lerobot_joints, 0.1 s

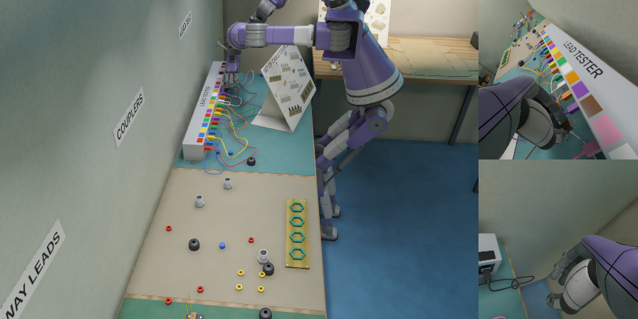R joints 138 43 -120 118 61 -86 118, 511 -204 180, 1 -2 -100, 76 -64 2, 21, tips 15 29 124, 24 64 125, 6 64 125, -10 40 66. L joints 113 7 -111 68 84 -105 162, 531 86 76, 0 1 -100, 19 -98 -1, 8, tips 15 -35 125, 24 -58 126, 6 -58 125, -10 -43 55. Torso joints 430. Base. Camera 3 1767 966, 22 -77 -60, -96 -27 -1
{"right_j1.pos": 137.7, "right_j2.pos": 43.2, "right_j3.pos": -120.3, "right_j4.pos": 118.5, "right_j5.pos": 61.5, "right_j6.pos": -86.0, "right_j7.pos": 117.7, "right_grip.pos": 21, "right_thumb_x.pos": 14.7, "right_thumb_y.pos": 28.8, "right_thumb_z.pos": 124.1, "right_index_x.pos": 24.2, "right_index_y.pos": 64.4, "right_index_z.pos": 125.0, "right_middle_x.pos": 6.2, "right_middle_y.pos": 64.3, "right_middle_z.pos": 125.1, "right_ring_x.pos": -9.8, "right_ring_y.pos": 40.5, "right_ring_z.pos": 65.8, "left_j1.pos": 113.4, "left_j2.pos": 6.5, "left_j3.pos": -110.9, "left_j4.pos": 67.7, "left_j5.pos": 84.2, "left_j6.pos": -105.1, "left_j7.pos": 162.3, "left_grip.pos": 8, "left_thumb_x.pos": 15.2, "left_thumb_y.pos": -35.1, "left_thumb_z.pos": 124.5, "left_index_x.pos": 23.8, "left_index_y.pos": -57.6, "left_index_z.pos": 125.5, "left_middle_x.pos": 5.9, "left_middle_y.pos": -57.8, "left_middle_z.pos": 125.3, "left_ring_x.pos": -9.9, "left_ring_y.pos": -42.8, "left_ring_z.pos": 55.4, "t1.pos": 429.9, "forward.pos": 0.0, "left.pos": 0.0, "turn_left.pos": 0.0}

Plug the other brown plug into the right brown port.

{"right_j1.pos": 138.9, "right_j2.pos": 42.8, "right_j3.pos": -121.6, "right_j4.pos": 118.2, "right_j5.pos": 62.4, "right_j6.pos": -85.1, "right_j7.pos": 117.6, "right_grip.pos": 21, "right_thumb_x.pos": 14.8, "right_thumb_y.pos": 28.9, "right_thumb_z.pos": 124.1, "right_index_x.pos": 24.2, "right_index_y.pos": 64.4, "right_index_z.pos": 125.0, "right_middle_x.pos": 6.2, "right_middle_y.pos": 64.8, "right_middle_z.pos": 125.0, "right_ring_x.pos": -9.9, "right_ring_y.pos": 40.5, "right_ring_z.pos": 65.9, "left_j1.pos": 112.4, "left_j2.pos": 5.4, "left_j3.pos": -113.1, "left_j4.pos": 65.5, "left_j5.pos": 84.1, "left_j6.pos": -102.3, "left_j7.pos": 161.6, "left_grip.pos": 0, "left_thumb_x.pos": 17.6, "left_thumb_y.pos": -56.0, "left_thumb_z.pos": 116.6, "left_index_x.pos": 21.7, "left_index_y.pos": -46.7, "left_index_z.pos": 121.5, "left_middle_x.pos": 5.1, "left_middle_y.pos": -48.4, "left_middle_z.pos": 120.8, "left_ring_x.pos": -9.8, "left_ring_y.pos": -42.0, "left_ring_z.pos": 55.9, "t1.pos": 429.3, "forward.pos": 0.1, "left.pos": 0.0, "turn_left.pos": 0.0}
